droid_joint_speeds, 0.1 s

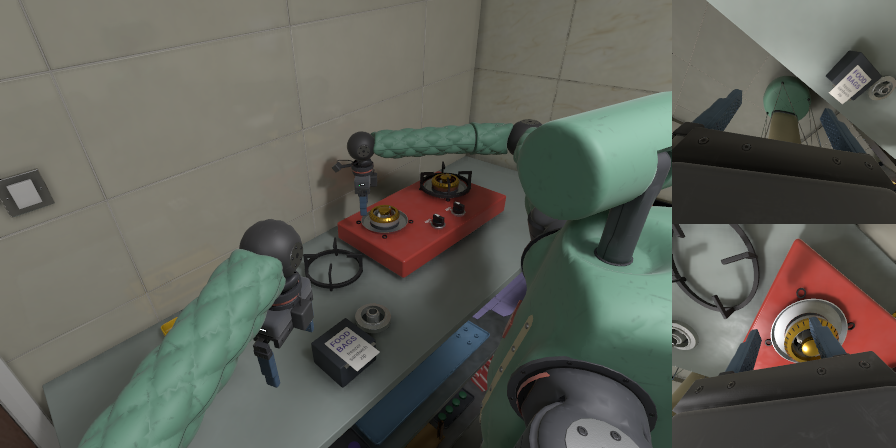R joints 73 83 -71 113 89 -93 12, 626 -562 176, 0 0 -100, 31 -95 0, 68. L joints 99 51 -78 138 108 -98 89, 486 145 319, 0 0 -100, 0 -100 0, 110. Torso joints 634. Base. Camera 193 521 863, 38 -75 -54, -91 -40 -7

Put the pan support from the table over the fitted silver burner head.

[-0.05, -0.35, 0.00, -0.11, -0.12, -0.01, 0.23, 0.38, 0.01, 0.00, 0.00, 0.01, 0.01, 0.00, 0.01, 0.00, 0.000, 0.000, 0.000, 0.00]
